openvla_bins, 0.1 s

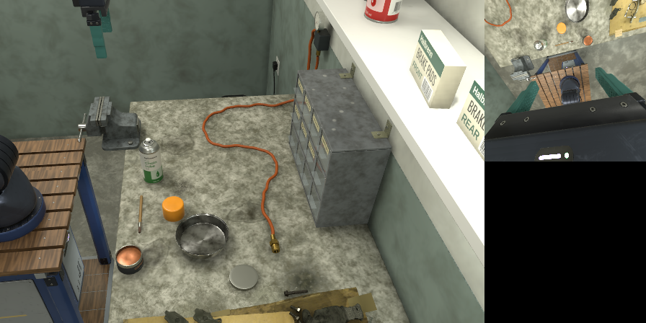R -297 -264 970, -3 75 66, 13 66 -74, 110. Camera 1028, 3 -75 -66

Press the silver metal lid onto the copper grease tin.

128 128 128 128 128 128 255
